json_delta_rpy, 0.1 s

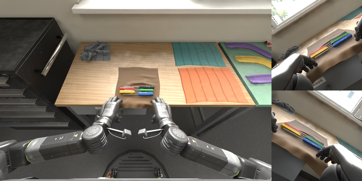R 351 -87 776, 37 15 -92, 93 -4 37, 86, tips 15 -3 125, 21 98 125, 4 98 125, -12 96 121, -28 96 106. L 354 83 776, 36 -17 -92, -93 4 -37, 88, tips 15 4 125, 21 -98 126, 4 -100 125, -13 -97 121, -28 -96 106. Base. Head 0 52. Camera 97 0 1338, 56 0 -83, 0 -100 0

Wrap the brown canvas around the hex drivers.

{"right": {"position": {"x": 1.6, "y": 0.0, "z": -0.4}, "rotation": {"roll": -0.1, "pitch": -1.1, "yaw": 0.0}, "grip": 0.82, "thumb": {"thumb_x": -0.3, "thumb_y": -2.8, "thumb_z": -0.5}, "middle": {"middle_x": 0.0, "middle_y": -1.7, "middle_z": -0.6}, "ring": {"ring_x": 0.0, "ring_y": -1.2, "ring_z": -0.1}, "little": {"little_x": 0.0, "little_y": -1.1, "little_z": 0.3}}, "left": {"position": {"x": 0.8, "y": 0.0, "z": -0.9}, "rotation": {"roll": 0.1, "pitch": -1.0, "yaw": 0.0}, "grip": 0.85, "thumb": {"thumb_x": -0.3, "thumb_y": 2.8, "thumb_z": -1.2}, "middle": {"middle_x": 0.0, "middle_y": 1.8, "middle_z": -0.3}, "ring": {"ring_x": 0.0, "ring_y": 1.5, "ring_z": -0.1}}}
